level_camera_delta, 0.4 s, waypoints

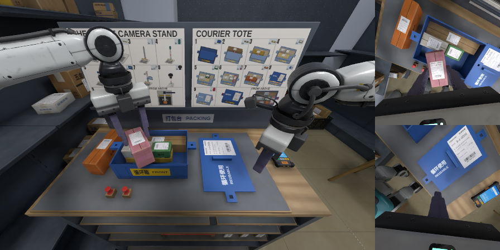R 218 338 221, 0 100 1, 73 0 68, 0. L -169 287 301, 0 100 -1, 85 0 53, 58. Base. Head 0 38. Camera 505, 0 62 79, 100 0 0

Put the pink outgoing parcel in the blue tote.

R500500500500500500500 L604498529501549500490 B500500500
